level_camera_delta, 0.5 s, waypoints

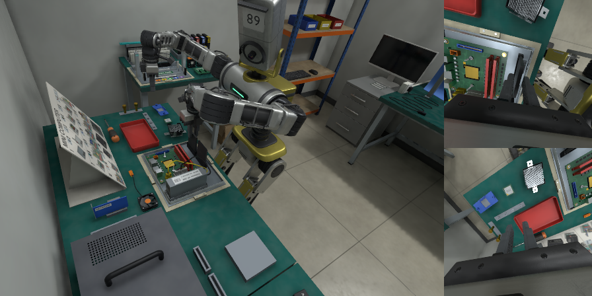R -245 557 1032, 0 100 0, 29 0 -96, 20. L -41 670 865, -1 100 0, 85 0 53, 19. Base. Camera 777, 8 64 76, 99 -13 0

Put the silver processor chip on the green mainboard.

R507520505500520500510 L500479499500500500501 B500500500
